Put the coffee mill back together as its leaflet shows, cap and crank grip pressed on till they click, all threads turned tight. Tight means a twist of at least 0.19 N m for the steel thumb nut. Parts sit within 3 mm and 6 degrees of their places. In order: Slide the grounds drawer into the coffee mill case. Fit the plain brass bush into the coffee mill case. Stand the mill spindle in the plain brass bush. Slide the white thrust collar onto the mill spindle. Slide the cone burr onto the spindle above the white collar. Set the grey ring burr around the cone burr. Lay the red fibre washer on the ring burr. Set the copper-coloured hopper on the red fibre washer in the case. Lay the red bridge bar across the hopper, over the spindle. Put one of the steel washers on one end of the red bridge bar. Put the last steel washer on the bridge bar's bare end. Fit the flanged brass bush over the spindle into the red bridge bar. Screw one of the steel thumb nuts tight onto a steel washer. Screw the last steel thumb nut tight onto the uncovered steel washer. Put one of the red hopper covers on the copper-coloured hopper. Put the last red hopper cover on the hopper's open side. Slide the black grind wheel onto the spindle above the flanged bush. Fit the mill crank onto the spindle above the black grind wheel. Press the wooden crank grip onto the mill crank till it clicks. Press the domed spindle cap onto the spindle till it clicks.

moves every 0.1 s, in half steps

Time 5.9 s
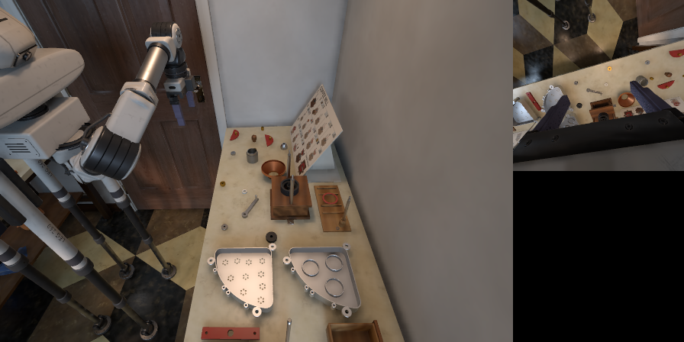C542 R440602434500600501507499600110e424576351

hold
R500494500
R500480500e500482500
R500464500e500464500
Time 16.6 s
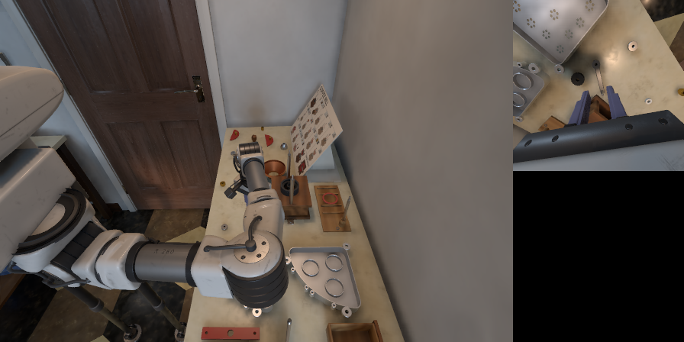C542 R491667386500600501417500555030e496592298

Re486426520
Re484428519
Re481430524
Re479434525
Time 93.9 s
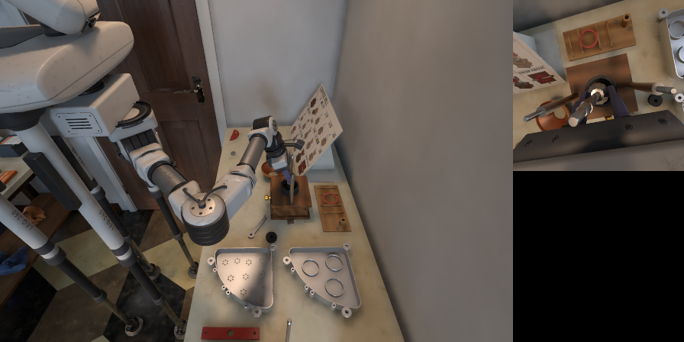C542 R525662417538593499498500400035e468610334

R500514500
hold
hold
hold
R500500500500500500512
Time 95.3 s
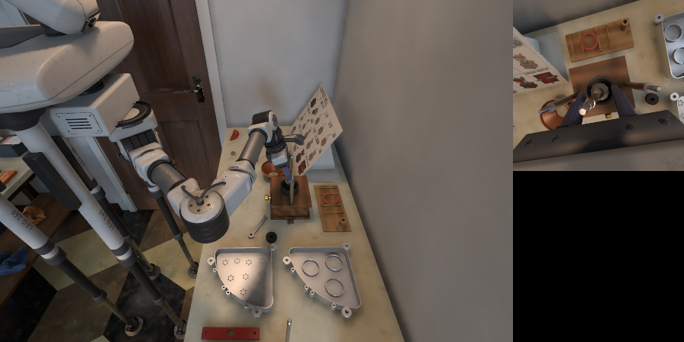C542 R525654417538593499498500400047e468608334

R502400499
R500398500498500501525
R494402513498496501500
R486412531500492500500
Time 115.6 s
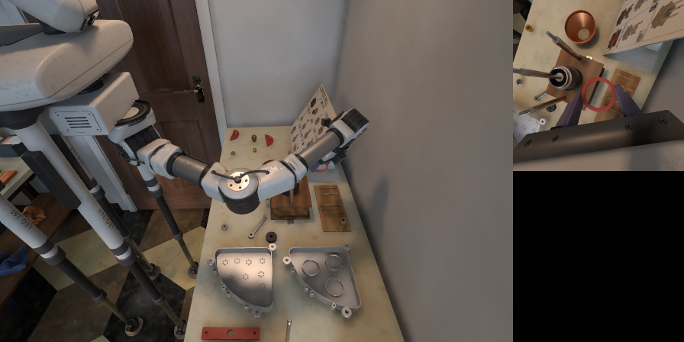C542 R548647418476592530581502559057e486612355

R450404498500448500500e497404497
R445410497500448500500e486380492
R441418497502448499500e481384496
R445446497503444501500e484414504
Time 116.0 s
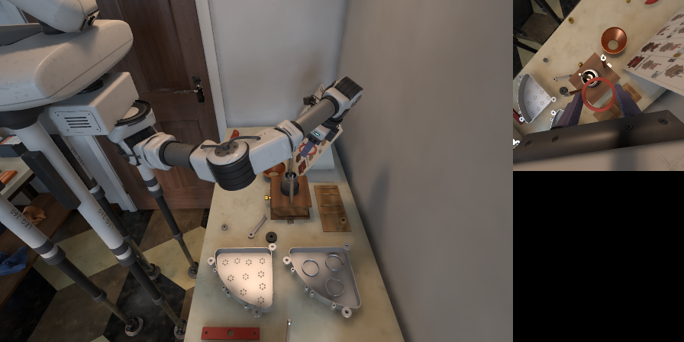C542 R536629418468593519551501586057e484590354

R453474494501440502500e492452507
R457498495501436502500e497472508
R457512495503438501500e492476501
R464530496502456499500
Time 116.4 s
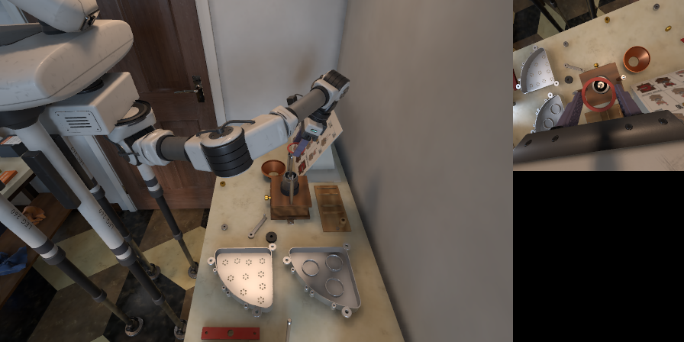C542 R527629417462593503508500600057e482581355

R476548498500476500500
R487564501
R496572500
R499574498
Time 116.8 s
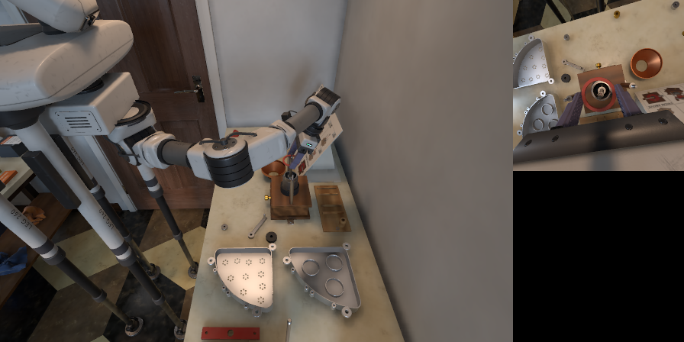C542 R524643416462592500502500600057e483587353

R500570500
R501558502
R501542502
R500520500
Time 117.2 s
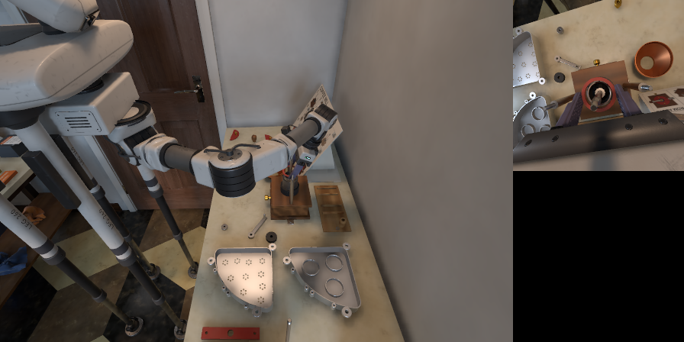C542 R524655416462592500502500600057e484594352

R500506500e501496502
hold
hold
hold
R500504500
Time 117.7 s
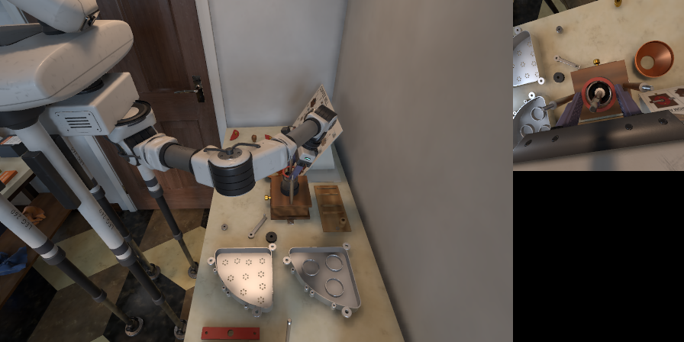C542 R524655416462592500502500600057e484593352

R500510500
R498512501
R500512500502498499500
R500510500
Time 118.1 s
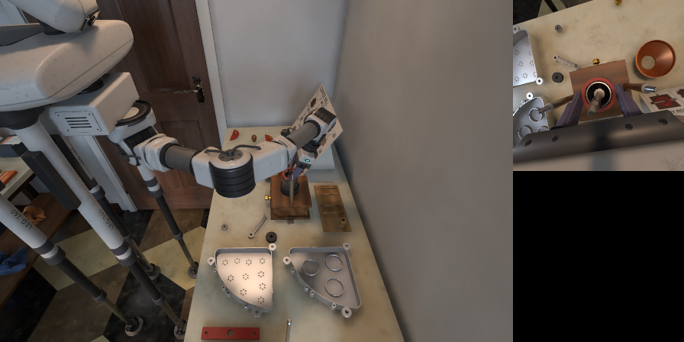C542 R524657416462592501502500600057e484594352

R500510500
R500512500
R500500500
hold
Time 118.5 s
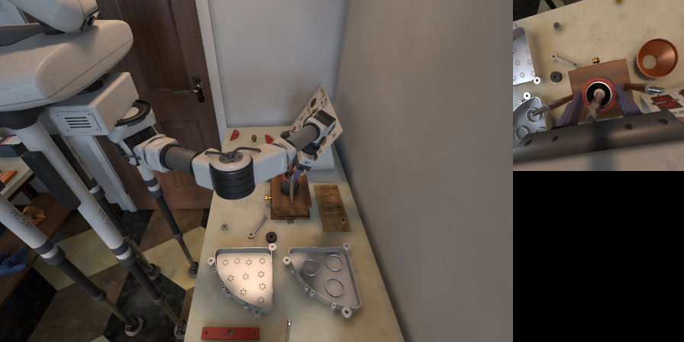C542 R524659416462593501501500600057e484595352

hold
hold
hold
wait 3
R502502499498502501500
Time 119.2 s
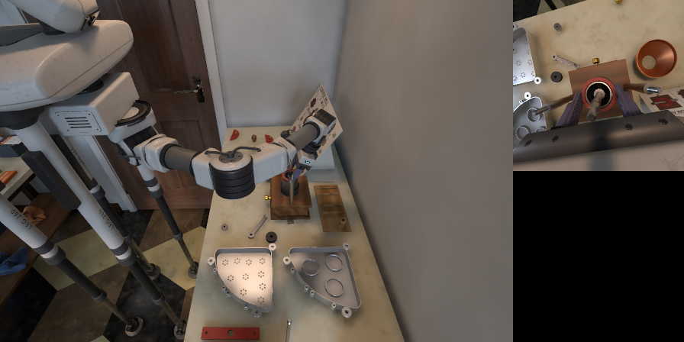C542 R524658416462593501501500600057e484595352

hold
R501500502
R498500501
hold
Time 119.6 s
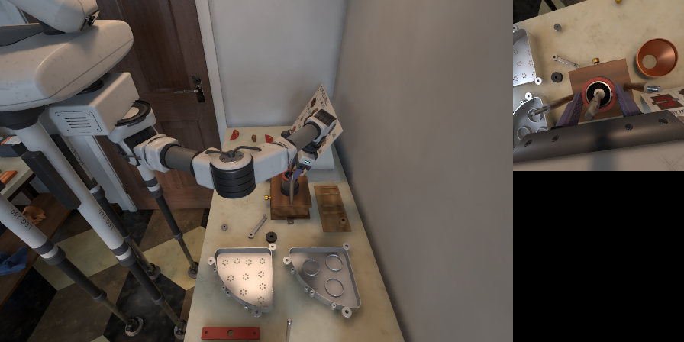C542 R524659416462592500502500600057e484595352

R499500498
R501500497
hold
R501500502
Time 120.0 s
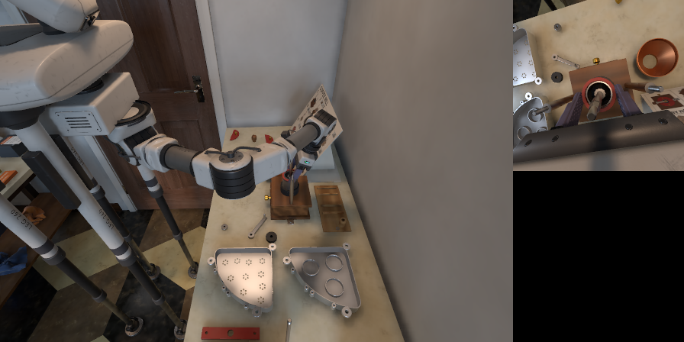C542 R524659416462592501502500600057e484595352

R501504502
R500508500
R500512500
R500510500
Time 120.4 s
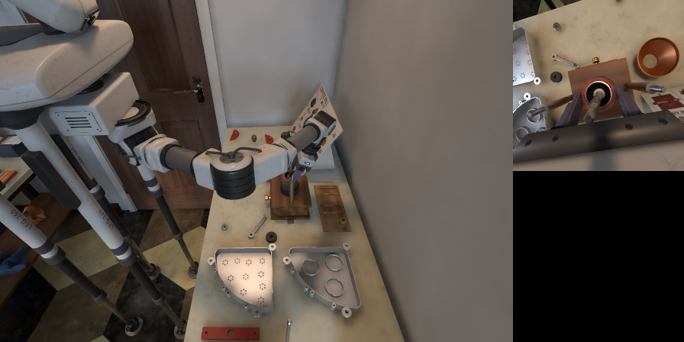C542 R524660416462592501502500600057e484596352

hold
hold
R500500500499500498512
hold
hold
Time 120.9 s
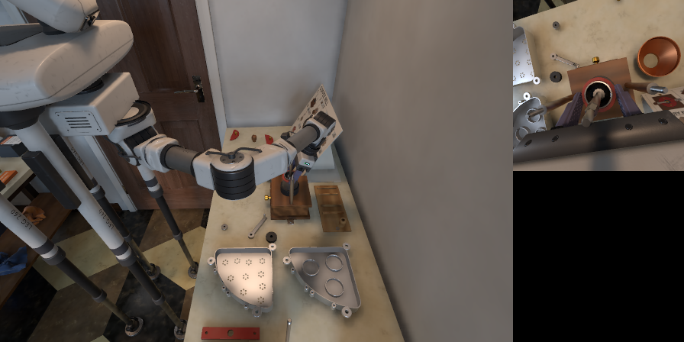C542 R524660416462593500502501600057e484596352

hold
hold
hold
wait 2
R500484500
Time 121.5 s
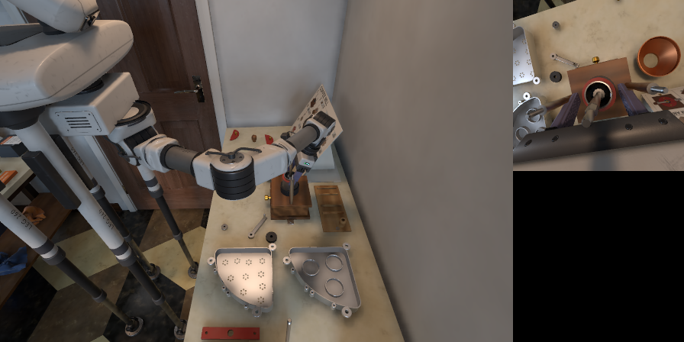C542 R524660416462593500502501600069e484596352

R500464500
R500436500
R500412500
R499398498
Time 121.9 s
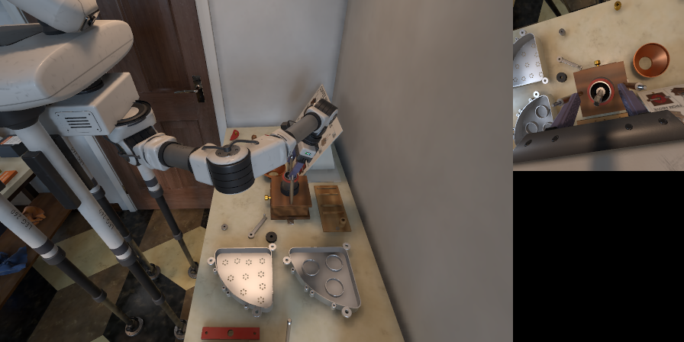C542 R524647416463593500502501600069e483590352

R501398504500504500460
R501416530500518494460e495450515
R500442562499536487460e496452519
R498472586496550482460
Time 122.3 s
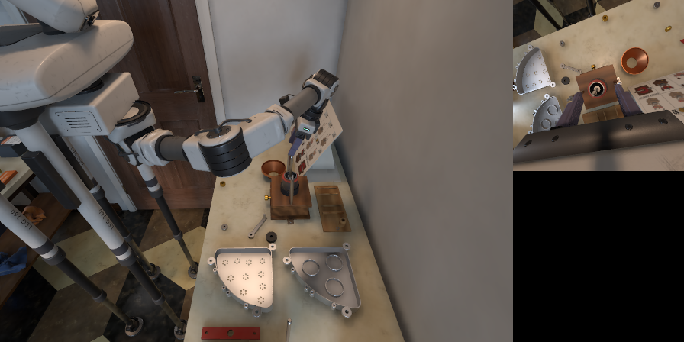C542 R524629423468594505516500599051e481579355

R497500595495556481469
R499530592492558479500e512492527
R500556584491556482500e522512530
R500576573492544486500e525520533
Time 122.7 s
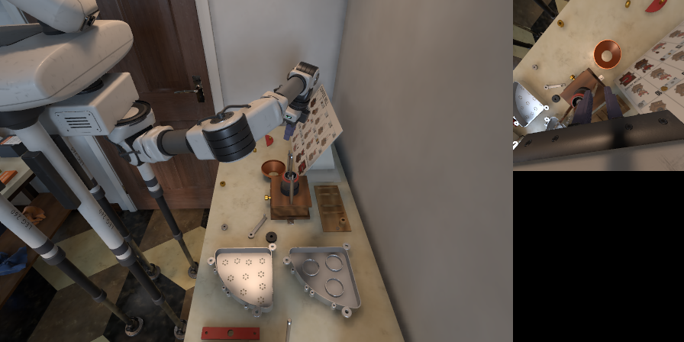C542 R524634443484598509555501583020e484577361

R498586563494534489500
R498590552495530491500
R499594548493530492500
R498596546493528492500
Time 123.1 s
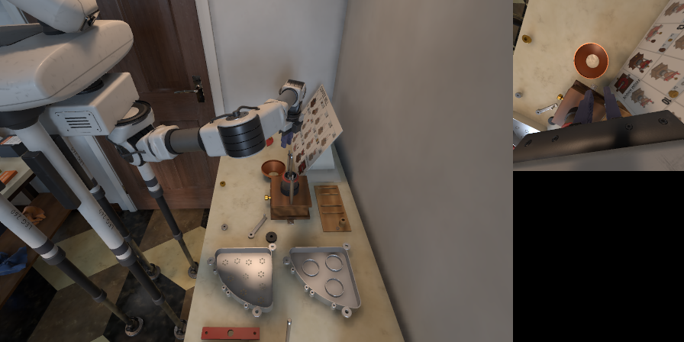C542 R524651453492599507572501570020e490581370

R497596544493526492500
R498592539493526492500
R499586537493524494500
R498566529494516496500
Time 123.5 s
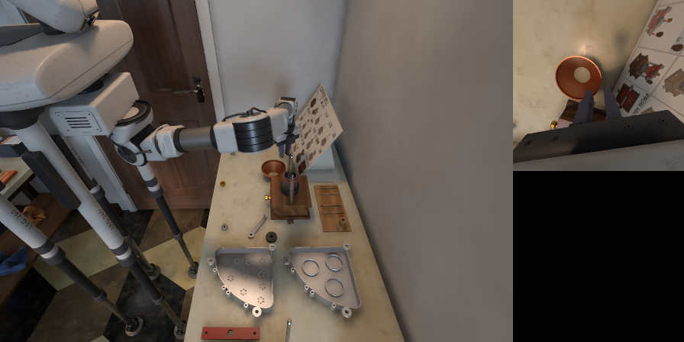C542 R524674464498600502585500552020e496588382

R498542518497510497500
R499518509499506498500
R499504503
R500500500
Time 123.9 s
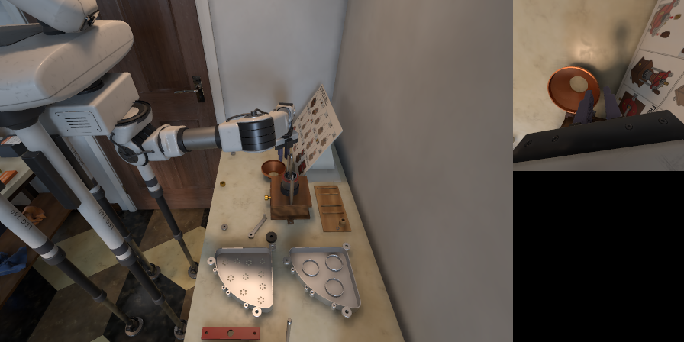C542 R523680466500600500588500548020e497591385

hold
hold
R500508500
R502516499
R502528499
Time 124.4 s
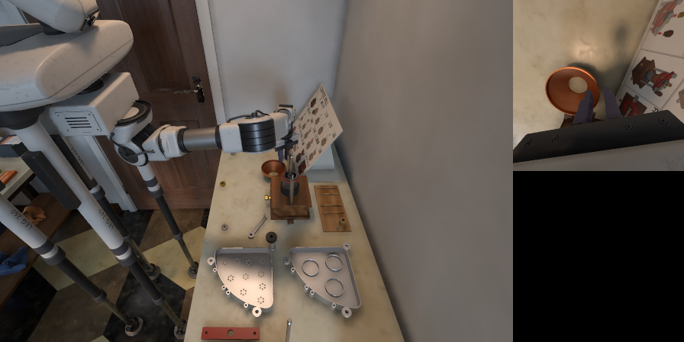C542 R524682466500600501588500548020e497592386

R502534499
R500530500
R500522500
hold
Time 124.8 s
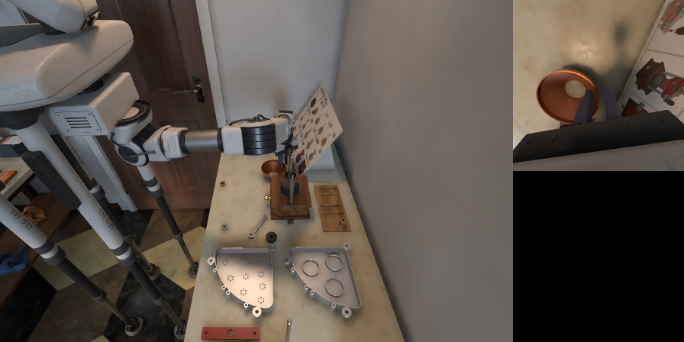C542 R524688466500600500588500548020e498595386

R500504500
R500500500499500498480
hold
hold
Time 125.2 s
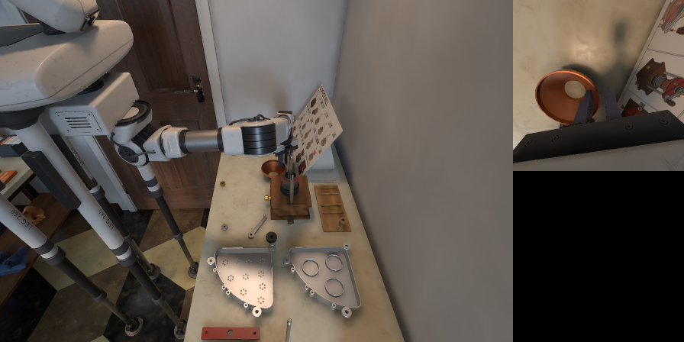C542 R524688466500600500588500548020e498595387

hold
hold
hold
hold
hold
